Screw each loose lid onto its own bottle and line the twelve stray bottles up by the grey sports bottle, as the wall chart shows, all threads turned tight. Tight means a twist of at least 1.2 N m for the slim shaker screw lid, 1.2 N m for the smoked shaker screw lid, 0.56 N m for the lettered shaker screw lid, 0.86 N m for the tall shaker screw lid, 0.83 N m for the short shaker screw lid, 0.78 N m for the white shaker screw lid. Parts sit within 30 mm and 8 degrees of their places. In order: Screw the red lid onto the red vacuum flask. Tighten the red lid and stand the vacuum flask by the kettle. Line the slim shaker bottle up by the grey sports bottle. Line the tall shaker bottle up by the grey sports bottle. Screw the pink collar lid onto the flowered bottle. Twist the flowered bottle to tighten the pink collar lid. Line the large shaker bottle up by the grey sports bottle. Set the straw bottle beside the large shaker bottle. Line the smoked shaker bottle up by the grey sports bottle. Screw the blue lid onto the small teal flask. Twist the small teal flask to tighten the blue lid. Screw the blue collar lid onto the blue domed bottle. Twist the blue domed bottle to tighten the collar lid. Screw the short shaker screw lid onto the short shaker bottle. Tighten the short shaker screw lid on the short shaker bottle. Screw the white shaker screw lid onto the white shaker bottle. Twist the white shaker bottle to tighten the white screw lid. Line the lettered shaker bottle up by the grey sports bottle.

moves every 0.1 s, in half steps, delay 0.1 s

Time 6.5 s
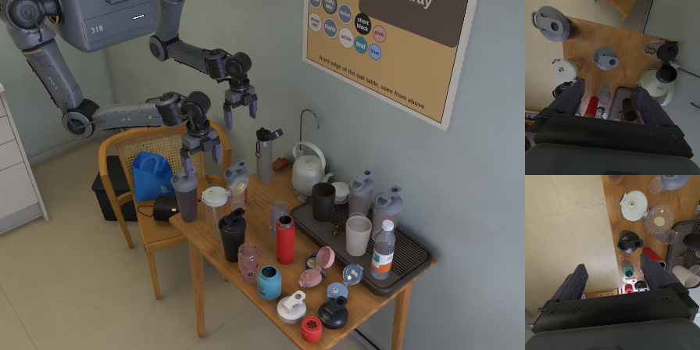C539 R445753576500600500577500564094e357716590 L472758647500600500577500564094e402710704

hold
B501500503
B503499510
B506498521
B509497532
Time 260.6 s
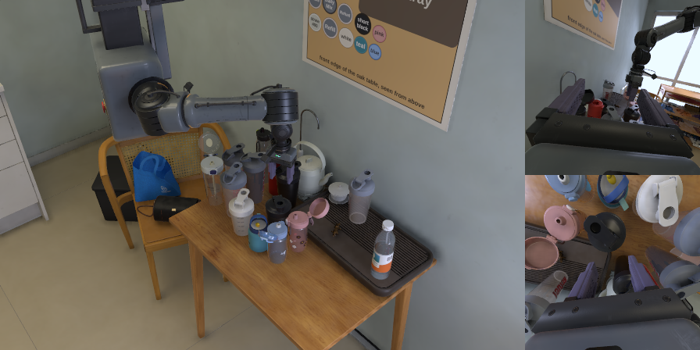C539 R511798623500600501408500540056e511687561 L456765682590482461460501408094e348731751

B521492529
hold
hold
hold
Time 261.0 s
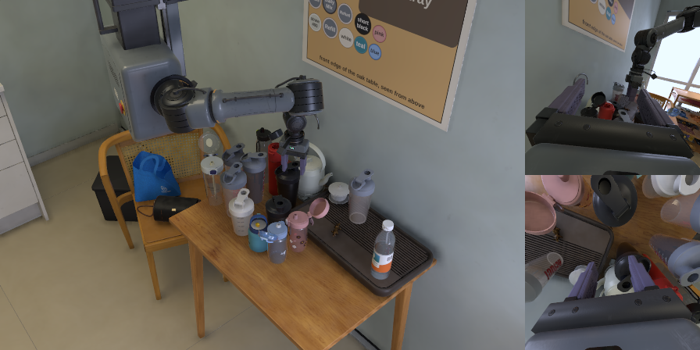C539 R516799629500600501406500535056e520687567 L459765685592483466465500406094e347731748

hold
hold
hold
R509498498
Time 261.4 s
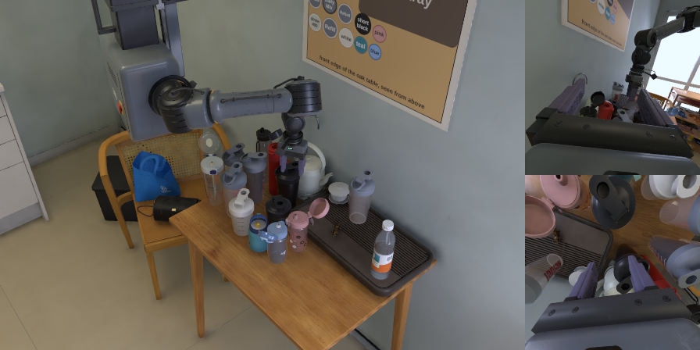C539 R516799629500600501406500535056e519687567 L458765685592483465465500406094e347731748

R521496496500502500500
R542492492500506500500
R561488490500508500500
R578484489500512500500
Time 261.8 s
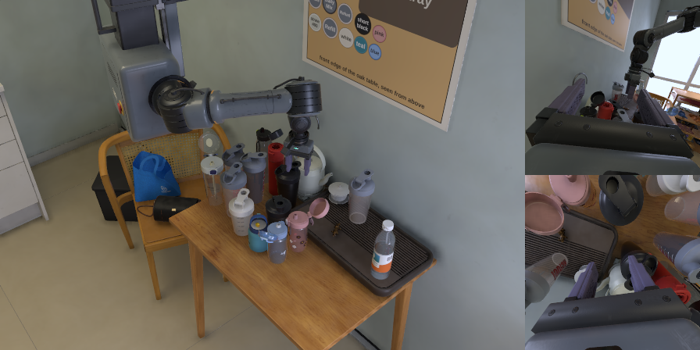C539 R523797627500600501408500538056e519687566 L458765685592483466465500406094e347731748

R588482487500516500500
R595482484500518500500e499492504
R595482482500520500500e500492512
R595482484500520500500
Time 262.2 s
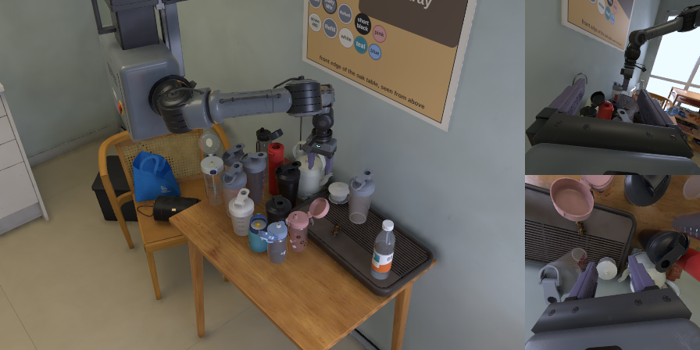C539 R545793624500600501414499551056e519686565 L459765685592483466465500406094e347731748

R593482486498520500500
R582484488498516498500e502518519
R567486489500512498500
R545492491500510500500
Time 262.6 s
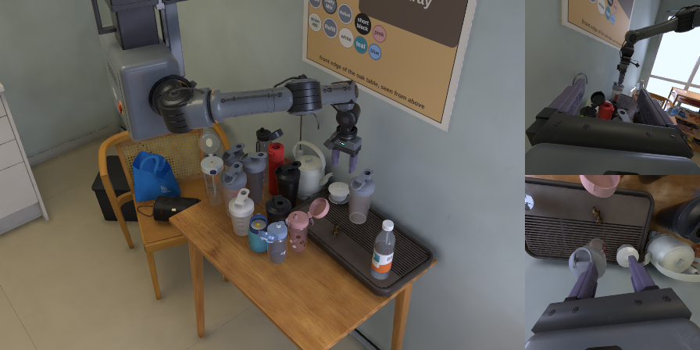C539 R563789621500600501421500561056e520688570 L459765685592483466465500406094e347731748

R527494495
R513498498
hold
hold
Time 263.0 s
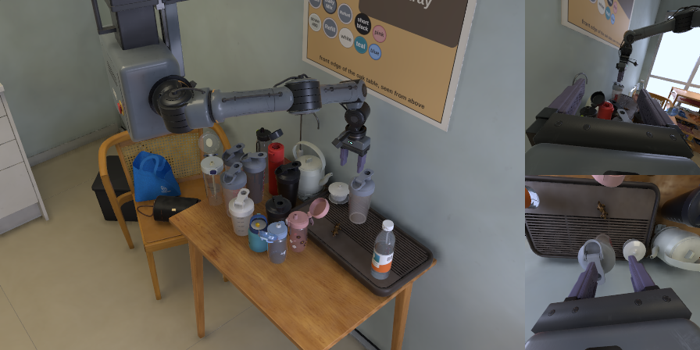C539 R567789621500600500422500563056e520689572 L459765685592483466465500406094e347731748

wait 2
R511496498500502500500
R523494496500504500500
R540496494500506500500
R551500492500508500500
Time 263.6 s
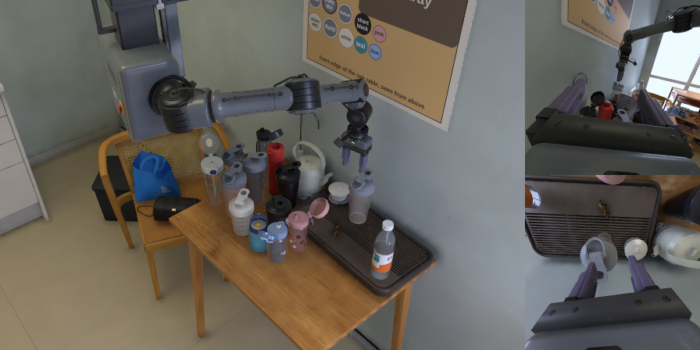C539 R571788620500600500424500565056e520690575 L459765685592483466465500406094e347731748

R542514494
R526532495498504498500
R511540496e500540518
R504538499500500500500e495536513
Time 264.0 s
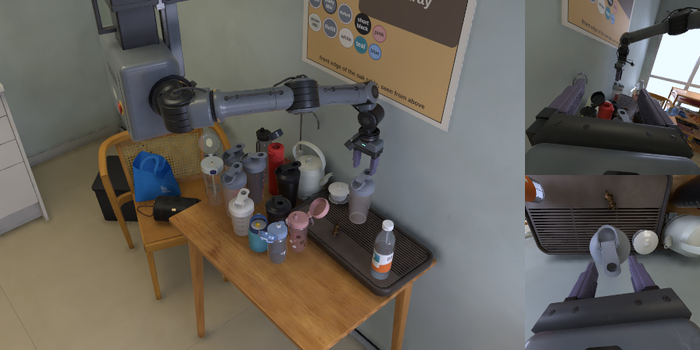C539 R578791619500600500426500568056e519695581 L459765685592483466465500406094e347731748

R502532500
R500522500
R500510500
hold
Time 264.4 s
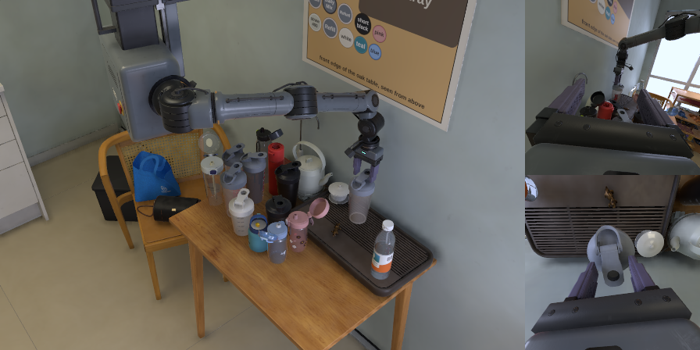C539 R579798619500600500426500568056e518701584 L458765685592483466465500406094e347731748

hold
hold
R500500498500500500460
R500500498500500500460
R500500500500500500460
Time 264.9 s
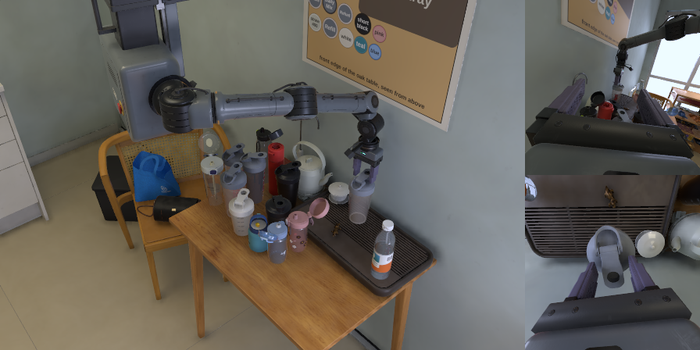C539 R579799619500600500426500568056e518701584 L459765685592483466465500406094e347731748

hold
R500500500500500500460
R500500500500500500466
hold
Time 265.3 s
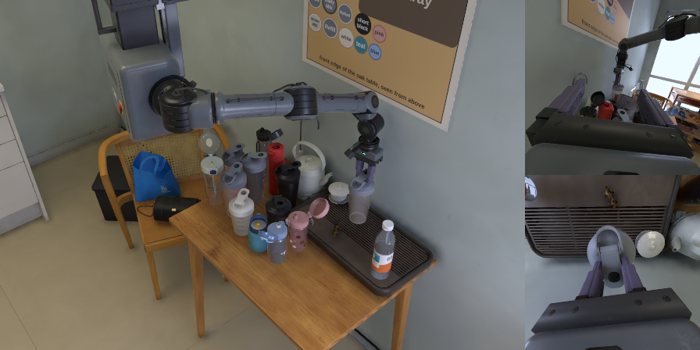C539 R579799619500600500426500568034e518701584 L459765685592483466465500406094e347731748

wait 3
R500490500
R500476500
R500458500
R496444501
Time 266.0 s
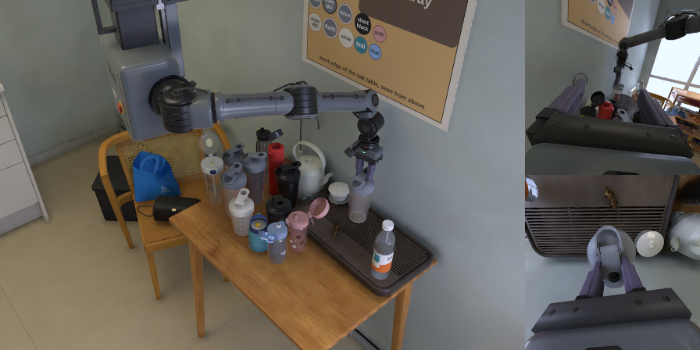C539 R579796619500600500426500568034e519699583 L458765685592483466465500406094e347731748

R483428505
R466418507500498500500
R445420509500496500500
R430428512500496502500e495444446
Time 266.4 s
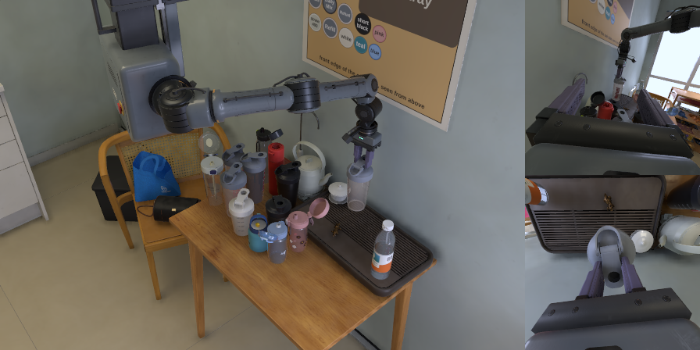C539 R573779620501600500426501567034e519686572 L459765685592483465465500406094e347731748

R420436514500494502500e490440457
R415442518500492502500e487442463
R409450516500492502500e486452467
R407454518500492502500e483448474
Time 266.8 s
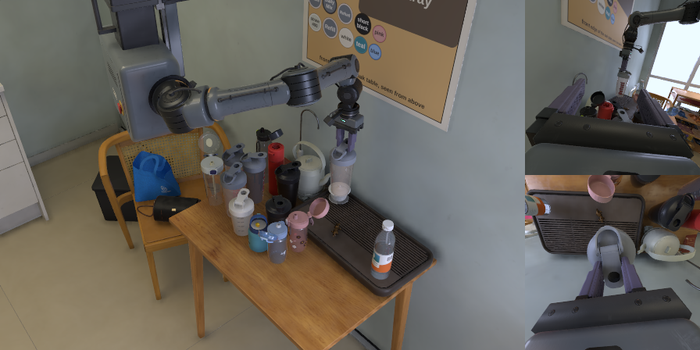C539 R555765623501600500422501563034e517674562 L459765685592483465465500406094e347731748

R405458518500492502500e484454480
R404460520500490502500e485460485
R402464519500490502500e483456494
R402468519500490502500e484460499
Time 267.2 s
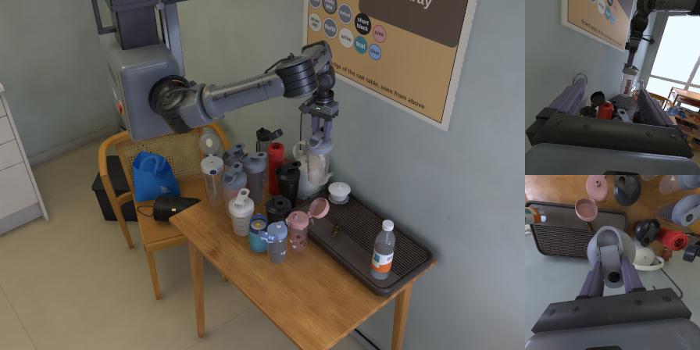C539 R537757626501600500419501558034e514666559 L459765685592483465465500406094e347731748

R400472519500490502500e487472502
R400478521500490502500e492480509
R398490520500490502500e494486517
R400502521500492502500e499492526
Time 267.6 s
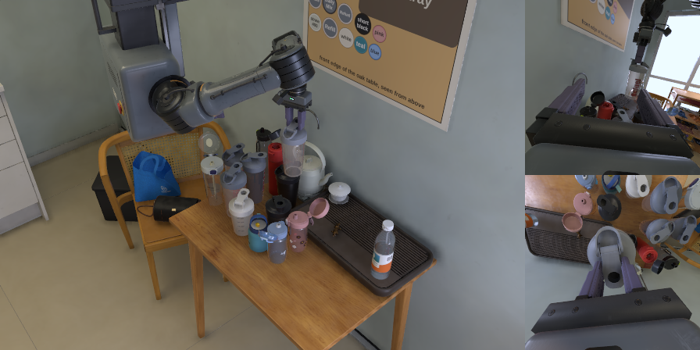C539 R515751630501600500414501552034e511660560 L459765685592483465465500406094e347731748

R409522518500494502500e505504534
R423544515500494502500e511516539
R447570512e516532540
R468586508e521546539
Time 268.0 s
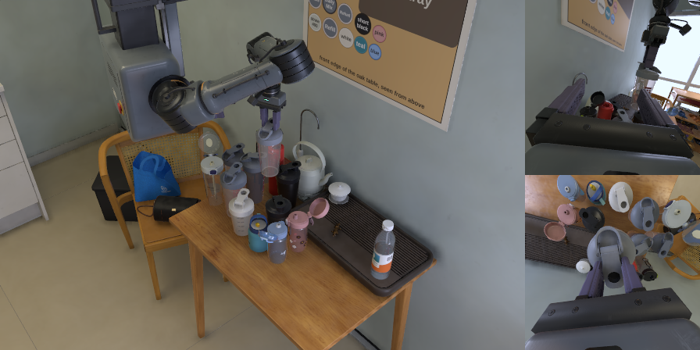C539 R494757634500600500412500547034e513662569 L459765685592483466465500406094e347731748

R485596503e524568533
R496600501
R498592500
R500576500
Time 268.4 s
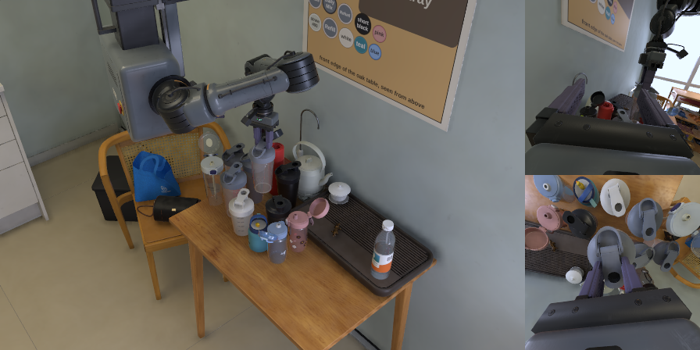C539 R491779635500600499412500547034e517677576 L459765685592483466465500406094e347731748

R502552498
R500532498
R500514500
hold
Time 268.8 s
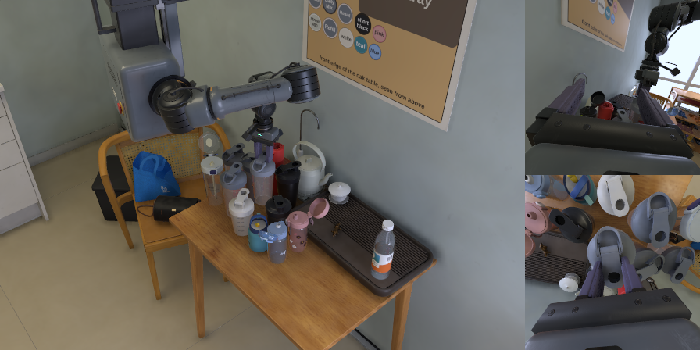C539 R491790634500600500412500547034e518683578 L459765685592483466465500406094e347731748

hold
hold
hold
R500508500
R500518500500498500500
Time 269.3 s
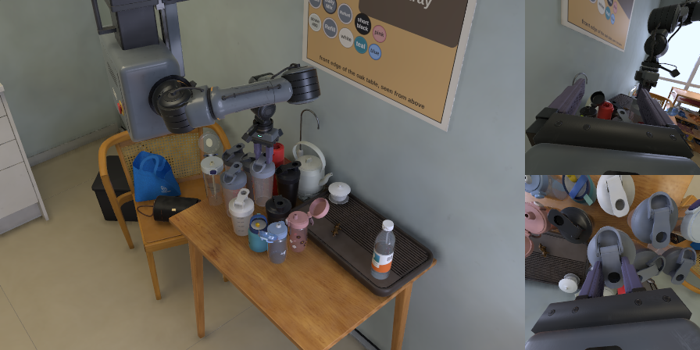C539 R491790635500600500412500547034e519684578 L458765685592483466465500406094e347731748

R500536500
R500550500e501530515
R500552500e502530513
R500548498500498500500e500530512
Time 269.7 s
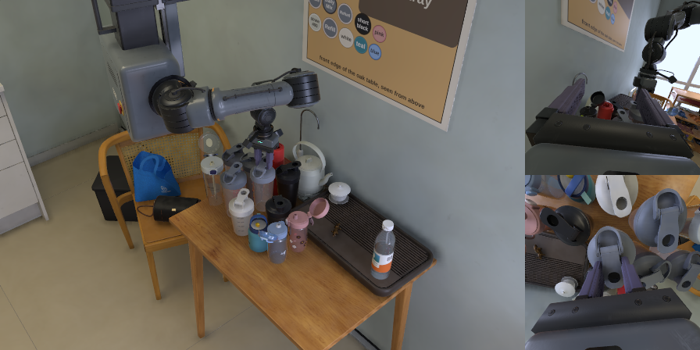C539 R491799634500600499411500546034e519690580 L458765685592483466465500406094e347731748

R500536498
R498524500
R502516502
R502514500
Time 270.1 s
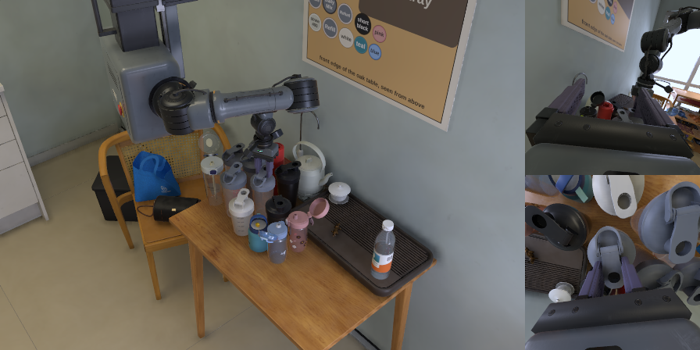C539 R491806634500600500411500545034e519694582 L458765685592483466465500406094e347731749

hold
hold
R498502500500500500522
hold
hold
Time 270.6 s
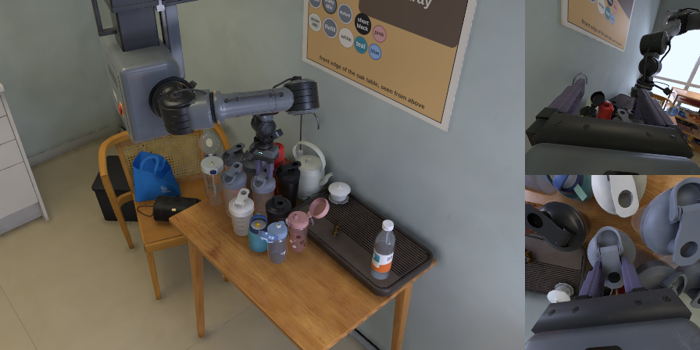C539 R491807634500600500411500545034e519695581 L459765685592483466465500406094e347731749

hold
hold
hold
hold
